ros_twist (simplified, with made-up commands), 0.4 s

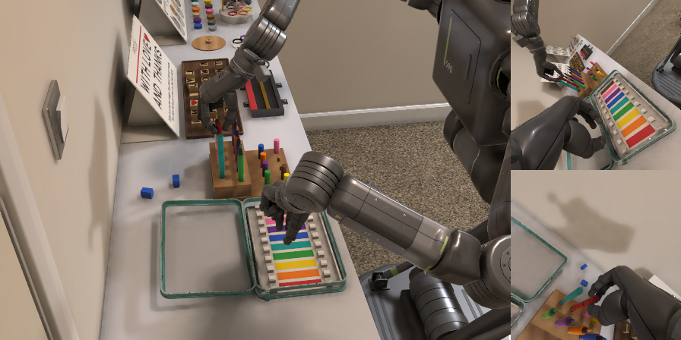R 575 -55 163, 0 0 -100, 100 5 0, 9, tips 15 34 124, 24 59 126, 7 58 125, -10 41 58, -22 41 52. L 463 263 133, 17 1 -98, -4 100 0, 20, tips 15 -29 125, 24 -64 125, 6 -64 125, -10 -41 66, -21 -39 60. Base. Camera 573 1014 851, -6 -79 -61, -100 8 -1

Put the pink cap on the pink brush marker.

right_twist: {linear: {x: -0.002, y: 0.000, z: -0.010}, angular: {x: 0.00, y: 0.00, z: 0.00}}
right_gripper: {position: 0.019}
right_thumb: {thumb_x: 0.000, thumb_y: -0.009, thumb_z: 0.000}
right_index: {index_x: -0.001, index_y: 0.014, index_z: 0.000}
right_middle: {middle_x: 0.000, middle_y: 0.016, middle_z: 0.001}
right_ring: {ring_x: 0.000, ring_y: -0.002, ring_z: 0.010}
right_little: {little_x: 0.002, little_y: -0.005, little_z: 0.008}
left_twist: {linear: {x: 0.000, y: 0.000, z: 0.000}, angular: {x: 0.00, y: 0.00, z: 0.00}}
left_gripper: {position: 0.019}
left_thumb: {thumb_x: 0.000, thumb_y: 0.000, thumb_z: 0.000}
left_index: {index_x: 0.000, index_y: 0.000, index_z: 0.000}
left_middle: {middle_x: 0.000, middle_y: 0.000, middle_z: 0.000}
left_ring: {ring_x: 0.000, ring_y: 0.000, ring_z: 0.000}
left_little: {little_x: 0.000, little_y: 0.000, little_z: 0.000}
cmd_vel: {linear: {x: 0.000, y: 0.000}, angular: {z: 0.000}}
